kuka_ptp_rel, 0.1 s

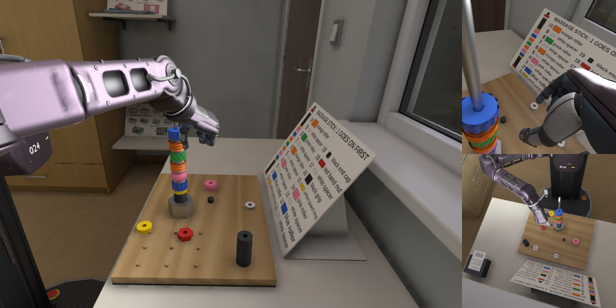R joints 115 54 -107 117 89 -47 59, 481 -82 240, -11 38 -92, 96 27 0, 26, tips 13 12 105, 13 66 105, 5 37 62, -8 33 55, -18 33 50. Torso joints 535. Base. Camera 450 -653 472, 17 90 -41, 98 -17 2

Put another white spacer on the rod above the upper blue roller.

PTP_REL {A1 -2.44, A2 -2.04, A3 -0.92, A4 -2.91, A5 -3.48, A6 1.64, A7 2.98}
GRIP(24.4)
SET_index({index_x 1.0, index_y -0.4, index_z 0.0})
